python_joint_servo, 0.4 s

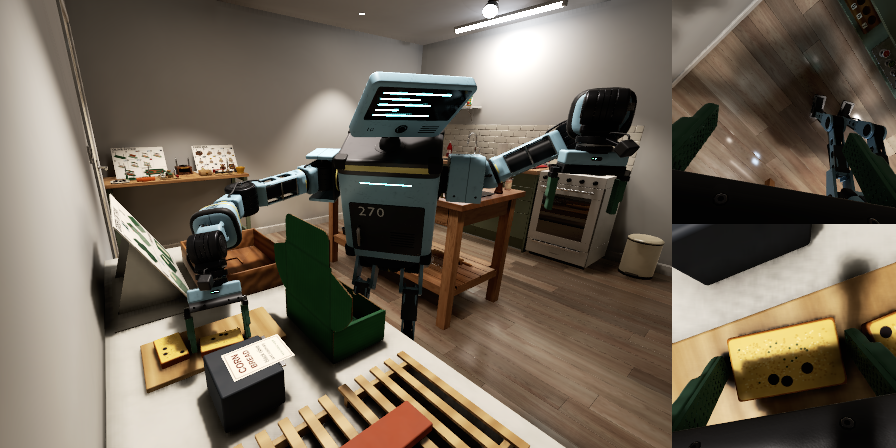R joints 106 36 -89 59 96 -60 -24, 694 -273 29, 30 29 -91, 70 -72 0, 102. L joints 26 118 15 104 122 -98 19, 376 466 317, 0 0 -100, 0 -100 0, 110. Torso joints 428. Base. Camera 1191 139 488, -91 -27 -30, -29 96 1
right.servo_j([1.845, 0.637, -1.558, 1.038, 1.678, -1.046, -0.421])
right.gripper.move(0.102)
left.servo_j([0.455, 2.064, 0.263, 1.808, 2.124, -1.709, 0.336])
left.gripper.move(0.110)
torso.move(0.428)
base.move(0.000, 0.000, 0.000)

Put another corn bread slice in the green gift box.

right.servo_j([1.839, 0.627, -1.555, 1.022, 1.679, -1.044, -0.432])
right.gripper.move(0.096)
left.servo_j([0.453, 2.066, 0.264, 1.807, 2.124, -1.708, 0.335])
